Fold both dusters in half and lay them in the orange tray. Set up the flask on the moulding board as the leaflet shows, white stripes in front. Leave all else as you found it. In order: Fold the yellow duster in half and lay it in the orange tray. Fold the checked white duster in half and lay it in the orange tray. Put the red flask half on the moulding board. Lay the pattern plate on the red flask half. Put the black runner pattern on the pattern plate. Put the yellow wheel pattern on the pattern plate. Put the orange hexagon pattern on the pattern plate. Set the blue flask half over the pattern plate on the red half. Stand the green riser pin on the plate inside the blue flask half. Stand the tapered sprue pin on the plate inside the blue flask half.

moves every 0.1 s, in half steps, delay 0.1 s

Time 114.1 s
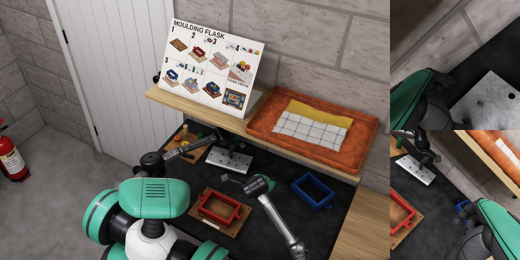C544 R543775442500600501539499592032t515514624i515579625m506544574r490540566l479539560e574779365 L536841555500600499443499418080t520489624i521396625m504394626r487393622l472396602e445794496

Lt499501501
L500498500t499504501
L499486498t498506501
L496476493500498500500t498506500
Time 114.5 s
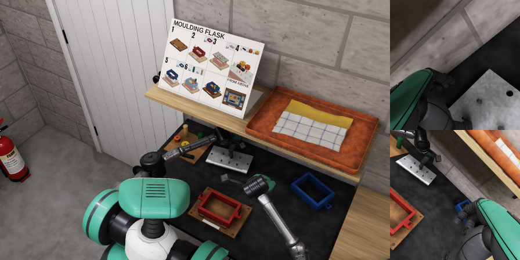C544 R543775442500600501539499592032t515514624i515579625m506544574r490540566l479539560e574779365 L536841555500600499443499418080t520490625i521396625m504394626r487393622l472396602e445794496

L490476485498494501500t500502500
L486486477495490503500t501499499
L483496472495488503500
L481500470495486503500e478496513
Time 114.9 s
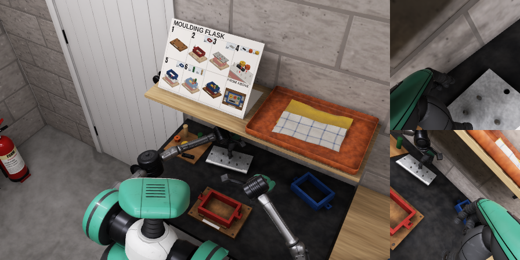C544 R543775442500600501539499592032t515514624i515579625m506544574r490540566l479539560e574779365 L533837550499600497447497415082t519492624i521396625m504394626r487393622l472396602e442793498

L478502469493484504500
L479500469493484504500
L481502470493486504500
L485500473495488503500
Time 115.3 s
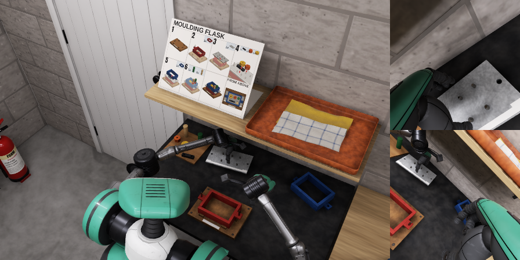C544 R543775442500600501539499592032t515514624i515579625m506544574r490540566l479539560e574779365 L529838545498600493456492411082t520491624i521396625m504394626r487393622l472396602e438793500

L490500483498492501500
L496500493
hold
hold
L500498500
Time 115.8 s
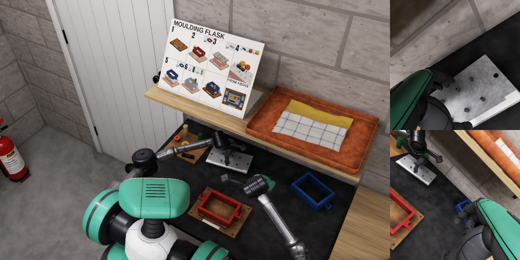C544 R543775442500600501539499592032t515514624i515579625m506544574r490540566l479539560e574779365 L528838542497600491460491409082t520491624i521396625m504394626r487393622l472396602e437793501

Lt500504500i501496498m500489497r499490496l498497498
Lt502501502i502496498r498490496l497497498
Lt502502502m500489497r498490496
Lt501503501m500490496r498490495l498497498
Lt500507500m500490496r499490495
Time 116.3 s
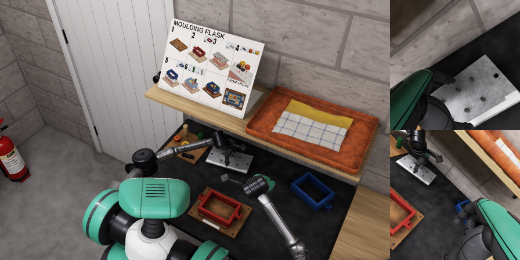C544 R543775442500600501539499592032t515514624i515579625m506544574r490540566l479539560e574779365 L528838542497600491460491409089t521494626i522396625m504384623r486383618l470395602e437793501

Lt499508500m500490496r499490495
Lt499507500m500493497r499491494l499497498
Lt499507499m500494498r500493495l499497498
Lt499507498m500495498l499497498
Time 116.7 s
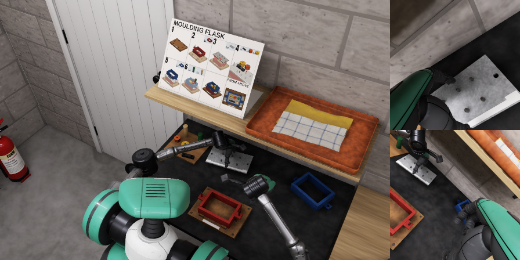C544 R543775442500600501539499592032t515514624i515579625m506544574r490540566l479539560e574779365 L528838542497600491460491409096t520503626i523396625m504371618r484370611l469393601e437793501

Ll499497498
Lm500496498l499497498
Lt500501500l499497498
Lm500497499l499497498
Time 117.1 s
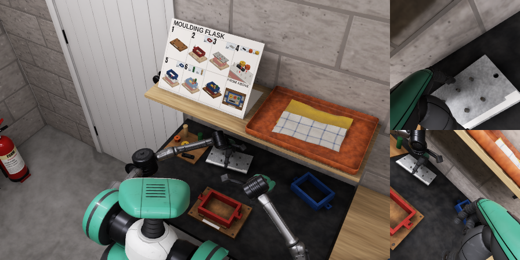C544 R543775442500600501539499592032t515514624i515579625m506544574r490540566l479539560e574779365 L528838542497600491460491409096t519509624i523396625m504366616r485367608l468390599e437793501

Li499495498m500497499l500497498
Li500495498l499497498
Lm500497499l499497498
Li501496498l499497498
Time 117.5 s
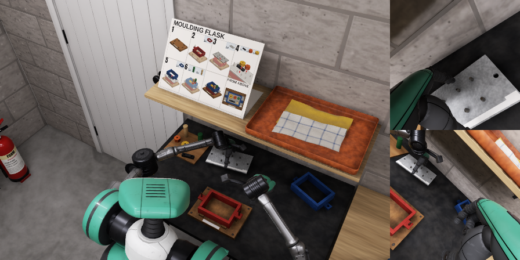C544 R543775442500600501539499592032t515514624i515579625m506544574r490540566l479539560e574779365 L528838542497600491460491409096t520509624i522394624m504361614r485367608l467386595e437793501

Li501496498l499497498
Ll499497497
hold
hold
hold
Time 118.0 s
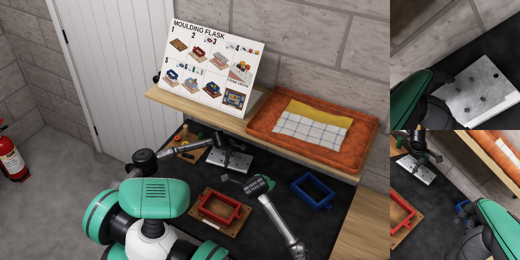C544 R543775442500600501539499592032t515514624i515579625m506544574r490540566l479539560e574779365 L528838542497600491460491409096t520509624i523394624m504360614r485367608l466382592e437793501

hold
Lt500503499i500493497m500501500l500499499
Lt498513494i499488494m500504498r501500498l501496496
Lt496522488i499479486m500508497r502503498l503494493
Lt496523485i499480485m500508497r503505499l504494493
Lt497515488m500502495r502501497
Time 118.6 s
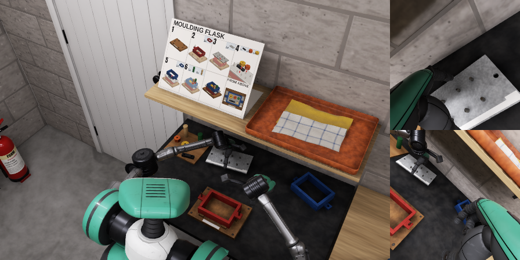C544 R543775442500600501539499592032t515514624i515579625m506544574r490540566l479539560e574779365 L528838542497600491460491409096t518520619i522384620m504365613r486368607l467378588e437793501

Lm500499496
Lt500503496i500498497m500500497
hold
Lt500501499
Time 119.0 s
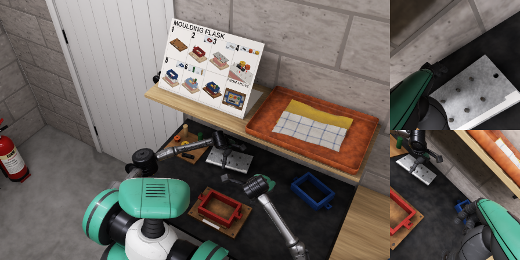C544 R543775442500600501539499592032t515514624i515579625m506544574r490540566l479539560e574779365 L528838542497600491460491409096t515536606i522370607m504369608r488369604l469375583e437793501

Lt504495506
Lt505487511
Lt505482513
Lt505481511
Lt504487507
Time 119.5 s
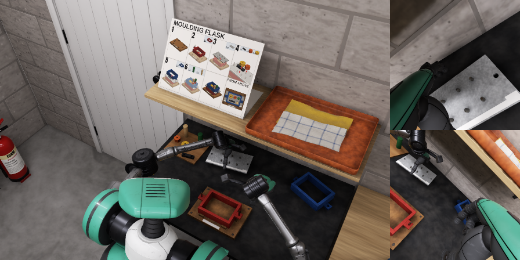C544 R543775442500600501539499592032t515514624i515579625m506544574r490540566l479539560e574779365 L528838542497600491460491409096t520522618i522370607m504369608r488369604l469375583e437793501

Lt501491504
Lt497495502
Lt496496501
hold
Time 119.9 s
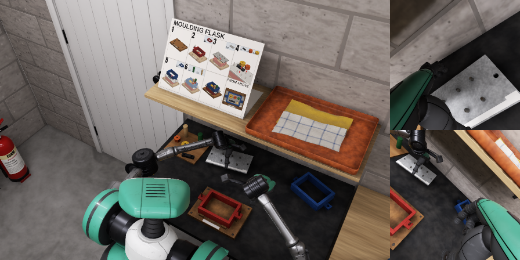C544 R543775442500600501539499592032t515514624i515579625m506544574r490540566l479539560e574779365 L528838542497600491460491409096t522511623i522370607m504369608r488369604l469375583e437793501

hold
L499512502495500503500
L499524502493500504500t501500500
L501532502493500502500
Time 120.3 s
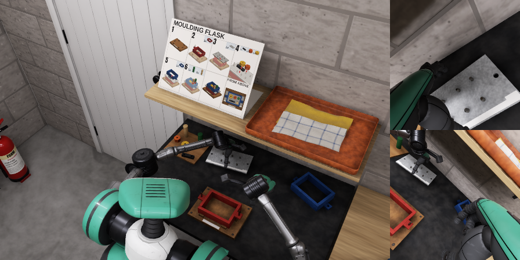C544 R543775442500600501539499592032t515514624i515579625m506544574r490540566l479539560e574779365 L528839542496599490460489409096t519509624i522370607m504369608r488369604l469375583e437793500

L500530500
L500530500
L500526500
L500516500
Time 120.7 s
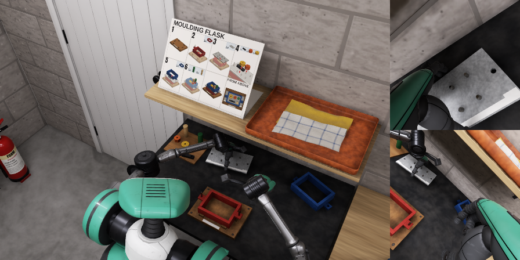C544 R543775442500600501539499592032t515514624i515579625m506544574r490540566l479539560e574779365 L528845542495599487460486409096t520509624i522370607m504369608r488369604l469375583e438796499

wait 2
Lt499500500
Lt497497501
Lt497491502
Lt497491502
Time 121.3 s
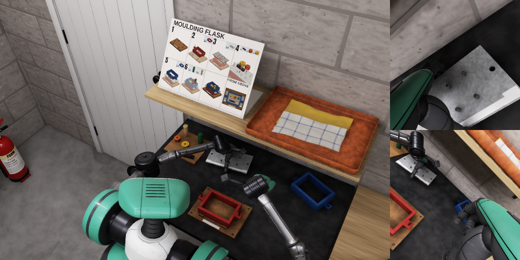C544 R543775442500600501539499592032t515514624i515579625m506544574r490540566l479539560e574779365 L528847542496599487460486409096t519509624i522370607m504369608r488369604l469375583e439797499

Lt499493501
Lt502502499
Lt501504499
Lt499503499
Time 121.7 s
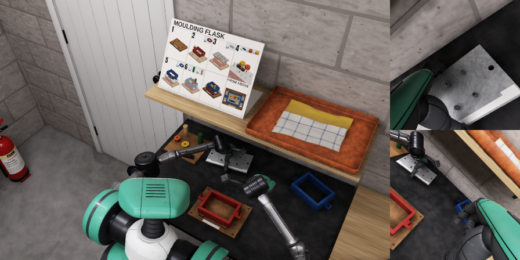C544 R543775442500600501539499592032t515514624i515579625m506544574r490540566l479539560e574779365 L528847542495599487460486409096t518503625i522370606m504369608r488369604l469375583e439797499

Lt499501500
hold
Lt499500500
Lt500501500
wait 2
L500494500
L500490500
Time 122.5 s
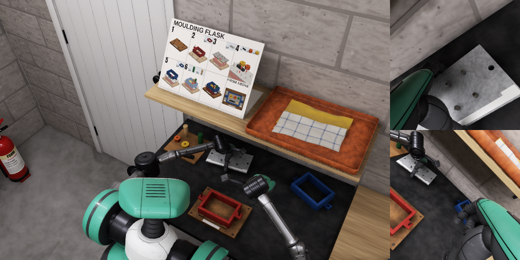C544 R543775442500600501539499592032t515514624i515579625m506544574r490540566l479539560e574779365 L528847542495599487460486409096t517505625i522370606m504369608r488369604l469375583e439797499

L501488498
L499492498
hold
hold
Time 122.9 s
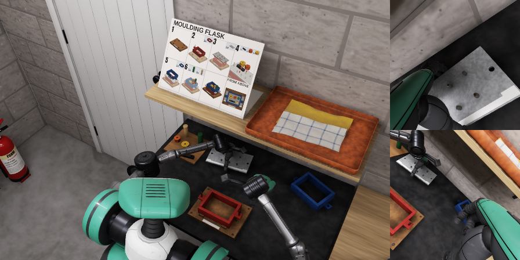C544 R543775442500600501539499592032t515514624i515579625m506544574r490540566l479539560e574779365 L528845542495599487460486409096t517505625i522370606m504369608r488369604l469375583e438796499

hold
L500504500
L500508500
hold
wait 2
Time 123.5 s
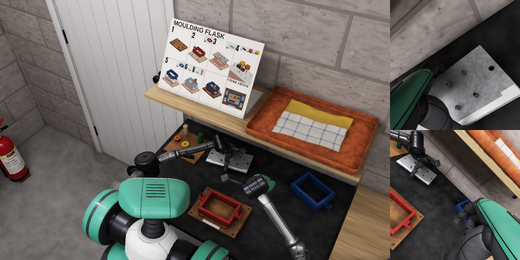C544 R543775442500600501539499592032t515514624i515579625m506544574r490540566l479539560e574779365 L528846542495599487460486409096t517505625i522370606m504369608r488369604l469375583e438797499

Lt498503499
Lt495502499
Lt496494501
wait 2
Lt501497501
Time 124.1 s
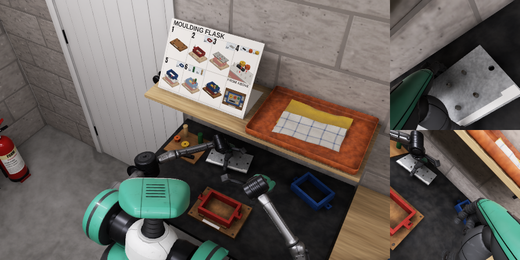C544 R543775442500600501539499592032t515514624i515579625m506544574r490540566l479539560e574779365 L528846542495599487460486409096t512501625i522370606m504369608r488369604l469375583e438797499

hold
Lt502503499
Lt502503499
Lt502503499
Lt502502500
Lt501499500
Lt500497501
Lt499503499
Lt501503499
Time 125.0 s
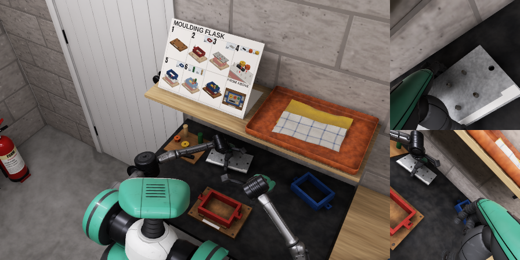C544 R543775442500600501539499592032t515514624i515579625m506544574r490540566l479539560e574779365 L528846542495599487460486409096t516502625i522370606m504369608r488369604l469375583e438797499

Lt500503499
Lt500503499
Lt501503499
hold
Lt502503499
Lt502503499
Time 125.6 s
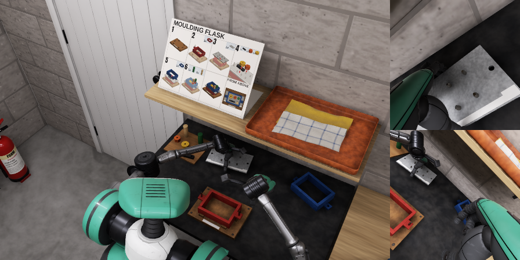C544 R543775442500600501539499592032t515514624i515579625m506544574r490540566l479539560e574779365 L528846542495599487460486409096t518509623i522370606m504369608r488369604l469375583e438797499

Lt502503500
Lt501503500
Lt499501500
Lt495499500
Lt494498500
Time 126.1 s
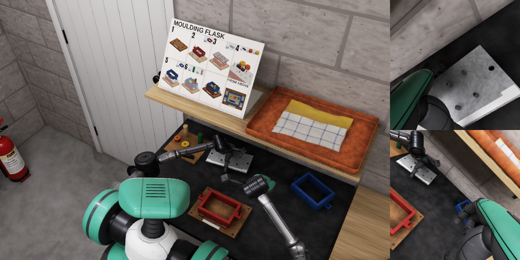C544 R543775442500600501539499592032t515514624i515579625m506544574r490540566l479539560e574779365 L528846542495599487460486409096t518511623i522370606m504369608r488369604l469375583e438797499

Lt500503499
Lt500501500
Lt499495501
Lt497476505
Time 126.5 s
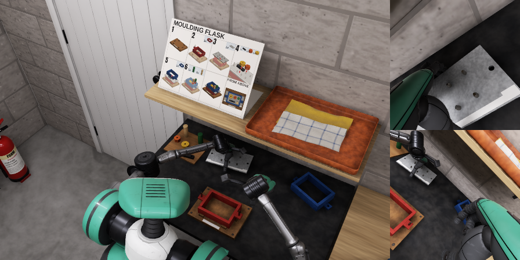C544 R543775442500600501539499592032t515514624i515579625m506544574r490540566l479539560e574779365 L528846542495599487460486409096t515512623i522370606m504369608r488369604l469375583e438797499

Lt497473504
Lt501473503
Lt504474501
Lt505475501i499503502m500502501
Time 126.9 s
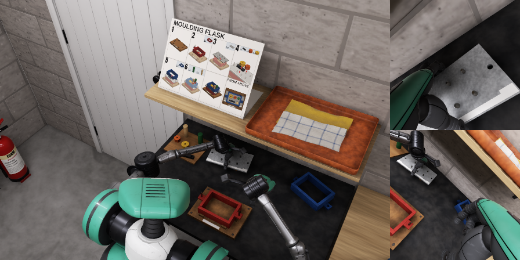C544 R543775442500600501539499592032t515514624i515579625m506544574r490540566l479539560e574779365 L528846542495599487460486409096t513494626i522367604m504367607r487368603l469375583e438797499

Lt503478501i499505504m500504502r500503502
Lt502480501i500507505m500506503r500504503
Li500508506
Lm501506503r501504503
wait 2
L500498500
L500492500
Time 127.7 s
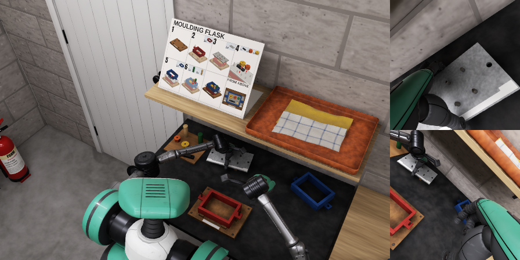C544 R543775442500600501539499592032t515514624i515579625m506544574r490540566l479539560e574779365 L528846542495599487460486409096t515492627i521366603m504366606r488367603l469375583e438797499

L500488500
L501484498
hold
hold
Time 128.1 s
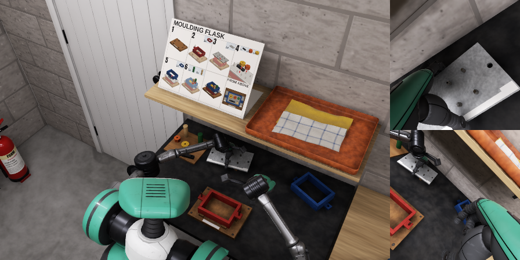C544 R543775442500600501539499592032t515514624i515579625m506544574r490540566l479539560e574779365 L528844542496599487460486409096t515489627i521367604m504367607r488368604l469375583e438796500

Lt511486501
L500506500499500502500t510493500
Lt511495500
Lt505496500
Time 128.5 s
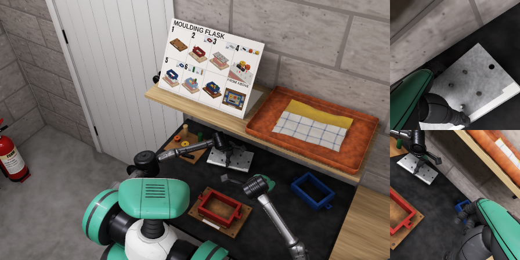C544 R543774442500600501539499592032t515514624i515579625m506544574r490540566l479539560e574779365 L528843542495599487460486409096t520482628i521370607m504370608r488370605l469375583e439795499

Lt498497500i500502502
Lt493496500i501501501
L500506500498500501500t489495499
L500506500495500503500t485492498i502501500
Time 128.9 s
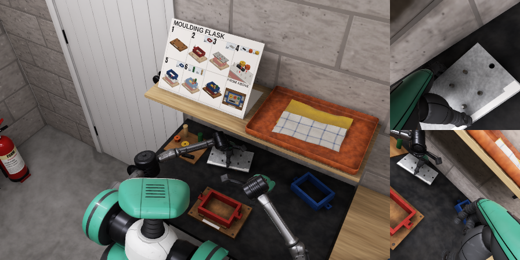C544 R543775442500600501539499592032t515514624i515579625m506544574r490540566l479539560e574779365 L528843542495599487460486409096t521482628i521371607m504371609r488370605l469375583e439795499

L499504502495500503500t486490498i502501500
L498504501495500503500t496492500i501500500m500499500
L497502503495500503500t510480499i498502502m500501500
L499502502495500503500t512480498
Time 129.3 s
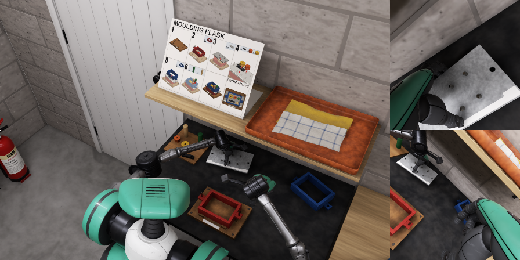C544 R543775442500600501539499592032t515514624i515579625m506544574r490540566l479539560e574779365 L528843542493598483461481410091t508477627i523371607m504371609r488370605l469375583e441795498

L499502502496500501500t514481498
L499504502496500501500t508491499i500503501
L499506502495500503500t504496500i501503502
L502504501495500503500t503497500i502503502m501501501
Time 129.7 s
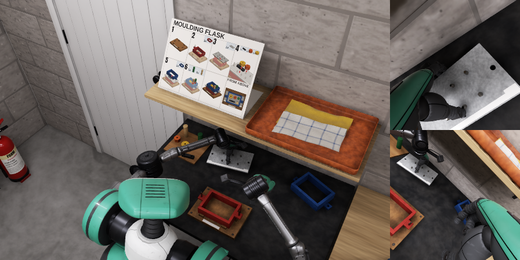C544 R543774442500600501539499592032t515514624i515579625m506544574r490540566l479539560e574779365 L528842542493598480461479411081t517467627i522371608m504371608r488370605l469375583e442794498

L502504501495500503500t504497500m500500501
L500502500495500503500i502502501
L500502500495500503500
L500502500496500501500
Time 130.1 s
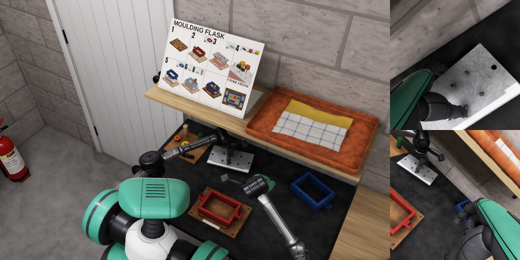C544 R543775442500600501539499592032t515514624i515579625m506544574r490540566l479539560e574779365 L528842542490597476461474412081t519468628i524372608m505371609r488370605l469375583e445793497

hold
hold
hold
Lt498505499
Lt497505499
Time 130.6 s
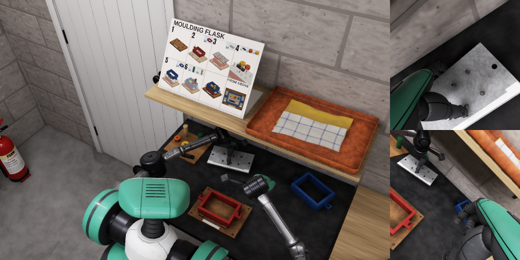C544 R543775442500600501539499592032t515514624i515579625m506544574r490540566l479539560e574779365 L528842542490596474461472412081t520467628i525372608m505371609r488370605l469375583e446793496

hold
Lt504503499
Lt504502500
hold
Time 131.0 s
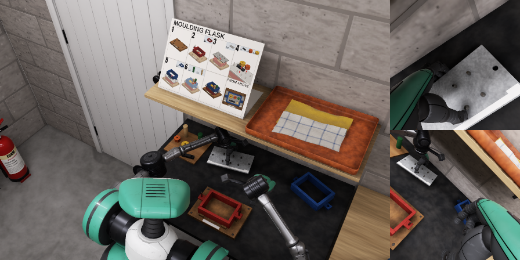C544 R543775442500600501539499592032t515514624i515579625m506544574r490540566l479539560e574779365 L528842542490596474461472412085t518472627i525373608m505371609r488370605l469375583e446793496

hold
Lt499500500
Lt498499500
Lt497499500
hold
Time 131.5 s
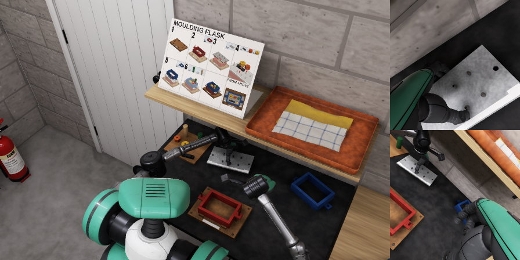C544 R543775442500600501539499592032t515514624i515579625m506544574r490540566l479539560e574779365 L528842542490596474461472412086t521473627i525373609m505371609r488370605l469375583e446793496

Lt503500500
Lt501500500
L500496500t499500500
L501488502t503500500
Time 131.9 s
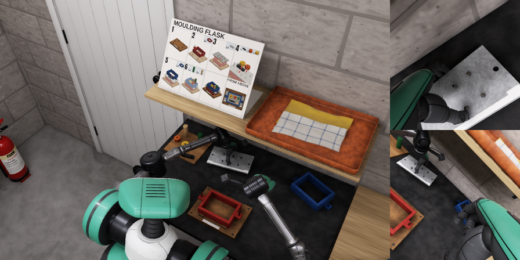C544 R543775442500600501539499592032t515514624i515579625m506544574r490540566l479539560e574779365 L528842542490596474461472412086t521473627i525373609m505371609r488370605l469375583e446793496

L501486502t503500500
Lt501500500
Lt497499500
hold
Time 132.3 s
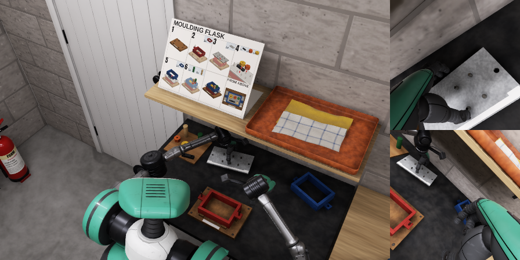C544 R543775442500600501539499592032t515514624i515579625m506544574r490540566l479539560e574779365 L528840543490596474461472412086t522473627i525373609m505371609r488370605l469375583e446792496

Lt497500500
Lt497525499i496500501m499502502r499502502l501502503
Lt496559483i496497498m499498499r499499499l500500499
Lt495556482i497497498l500499499
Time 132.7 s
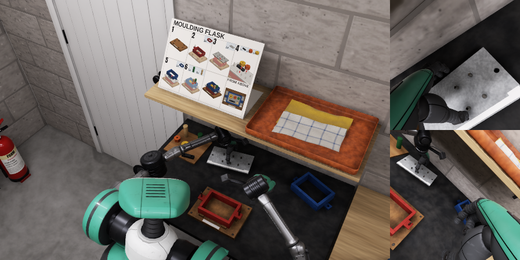C544 R543775442500600501539499592032t515514624i515579625m506544574r490540566l479539560e574779365 L528840543490596474461472412090t519477627i524373609m504372610r488371606l470375584e446792496

Lt497535485m500498498r500498498
Lt500516489
hold
Lt501505496
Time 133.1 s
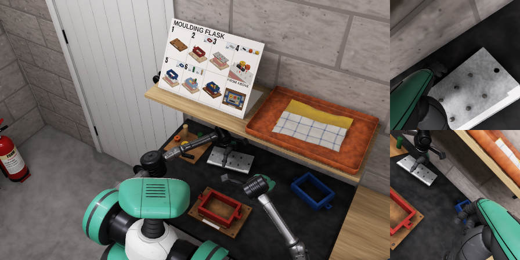C544 R543775442500600501539499592032t515514624i515579625m506544574r490540566l479539560e574779365 L528841543490596474461472412096t514532610i521370607m504370608r487369604l469374583e446792496

Lt500502498
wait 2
L500502500502498499500
L501506498507498498500
L501510496509498496500
